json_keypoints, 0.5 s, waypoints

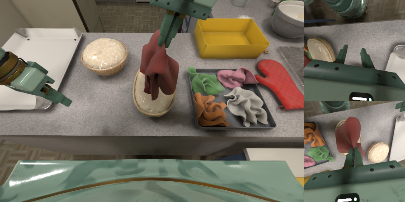R 396 -29 306, -1 26 -96, -4 96 26, 4. L 308 269 171, 0 -26 -97, 32 92 -25, 40. Base. Head 0 60. Camera 118 1 499, 50 0 -87, 0 -100 0
{"right": {"points": [397.0, -60.5, 421.6, 396.4, -40.6, 302.6, 395.6, -17.1, 309.0]}, "left": {"points": [308.1, 300.7, 286.8, 317.6, 296.6, 163.6, 298.9, 242.1, 178.3]}, "base": [0.0, 0.0, 0.000], "head": [0.002, 1.049]}

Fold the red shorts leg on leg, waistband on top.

{"right": {"points": [397.0, -60.6, 421.8, 396.4, -39.0, 303.3, 395.6, -18.8, 308.9]}, "left": {"points": [308.1, 300.6, 286.8, 317.6, 296.6, 163.6, 298.9, 242.0, 178.3]}, "base": [-9.0, 102.5, -0.001]}
